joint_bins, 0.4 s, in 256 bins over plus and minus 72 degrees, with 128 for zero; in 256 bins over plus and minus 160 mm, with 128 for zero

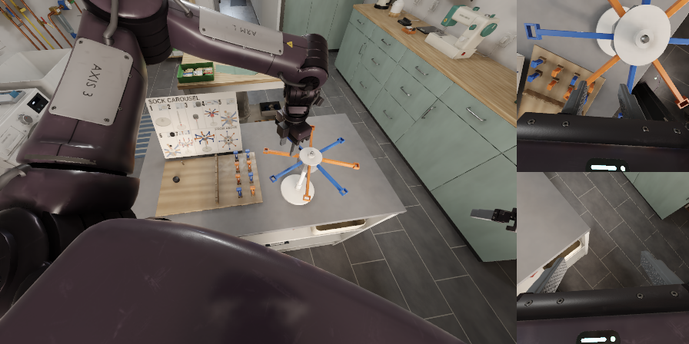R joints 27 119 -32 129 -51 -9 123, 430 -466 1224, 51 -23 -83, -12 -97 20, 110. L joints 115 17 -119 90 -69 24 124, 515 72 1164, 0 0 -100, -61 -79 0, 46. Torso joints 912. Base. Head 22 57. Camera 120 22 1610, 50 20 -84, 37 -93 0

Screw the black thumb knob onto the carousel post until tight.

128 128 127 127 129 128 127 255 134 161 116 153 130 117 119 106 128 128 128 128 128 128
